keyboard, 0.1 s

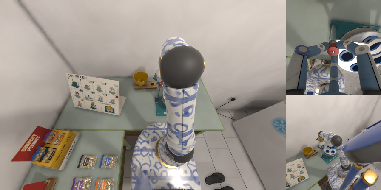R 130 533 470, 0 100 0, 92 0 -38, 20, tips 0 -18 145, 17 6 145, -14 11 145. Base. Camera 757, 0 82 57, 100 0 0

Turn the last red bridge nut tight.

> e4 x15
